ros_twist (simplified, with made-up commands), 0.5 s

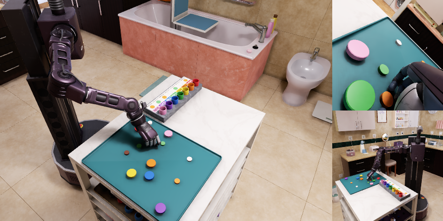R 421 -561 5, 0 -1 -100, 68 -73 0, 19, tips 14 17 91, 14 61 91, 5 37 62, -8 34 56, -18 33 50. Base. Camera 365 -1249 823, 13 73 -67, 99 -16 1

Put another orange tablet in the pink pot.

twist: {linear: {x: 0.000, y: 0.000, z: 0.000}, angular: {x: 0.00, y: 0.00, z: 0.00}}
gripper: {position: 0.008}
thumb: {thumb_x: 0.000, thumb_y: 0.008, thumb_z: 0.000}
index: {index_x: 0.002, index_y: -0.016, index_z: 0.000}
middle: {middle_x: 0.000, middle_y: 0.000, middle_z: 0.000}
ring: {ring_x: 0.000, ring_y: 0.000, ring_z: 0.000}
little: {little_x: 0.000, little_y: 0.000, little_z: 0.000}
cmd_vel: {linear: {x: 0.000, y: 0.000}, angular: {z: 0.000}}
